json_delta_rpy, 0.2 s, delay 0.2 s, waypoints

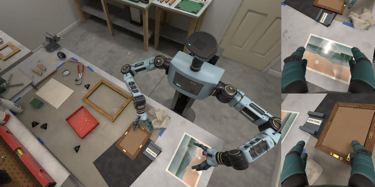R 496 -103 56, 47 44 -76, 41 -88 -25, 112, tips 18 -66 131, 19 66 131, -19 67 131, -19 -66 131. L 469 267 152, 20 -53 -83, -93 -36 0, 112, tips 19 66 131, 19 -66 131, -19 -66 131, -19 66 131. Base. Camera 704 93 1047, -38 -34 -86, -59 81 -6

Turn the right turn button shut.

{"right": {"position": {"x": 45.6, "y": -28.6, "z": 10.0}, "rotation": {"roll": 0.2, "pitch": -0.1, "yaw": 0.1}, "thumb": {"thumb_x": 0.0, "thumb_y": -0.1, "thumb_z": -0.1}, "index": {"index_x": 0.0, "index_y": -0.2, "index_z": -0.3}, "middle": {"middle_x": 0.0, "middle_y": -0.4, "middle_z": 0.1}, "ring": {"ring_x": 0.0, "ring_y": 0.1, "ring_z": 0.0}}, "left": {"position": {"x": -0.8, "y": 0.7, "z": 0.7}, "rotation": {"roll": 0.2, "pitch": 0.3, "yaw": -0.5}, "thumb": {"thumb_x": 0.0, "thumb_y": -0.1, "thumb_z": -0.1}, "index": {"index_x": 0.0, "index_y": -0.5, "index_z": -0.3}, "middle": {"middle_x": 0.0, "middle_y": 0.2, "middle_z": -0.3}, "ring": {"ring_x": 0.0, "ring_y": 0.1, "ring_z": -0.4}}, "base": {"forward": 0.8, "left": -0.1, "turn_left": 0.0}}
